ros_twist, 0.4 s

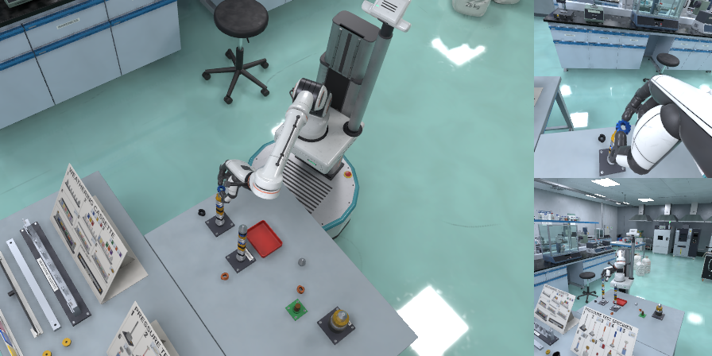R 684 2 257, 33 -28 -90, -67 -74 -1, 12, tips 24 42 154, 25 87 156, 9 64 90, -14 60 80, -31 59 72. Base. Camera 1403 615 1805, -47 -28 -84, -61 79 8

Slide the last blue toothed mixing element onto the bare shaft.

twist: {linear: {x: 0.008, y: -0.008, z: -0.058}, angular: {x: 0.01, y: 0.00, z: -0.02}}
gripper: {position: 0.000}
thumb: {thumb_x: 0.000, thumb_y: 0.000, thumb_z: 0.000}
index: {index_x: 0.000, index_y: 0.000, index_z: 0.000}
middle: {middle_x: 0.000, middle_y: 0.000, middle_z: 0.000}
ring: {ring_x: 0.000, ring_y: 0.000, ring_z: 0.000}
little: {little_x: 0.000, little_y: 0.000, little_z: 0.000}
cmd_vel: {linear: {x: 0.000, y: 0.000}, angular: {z: 0.000}}
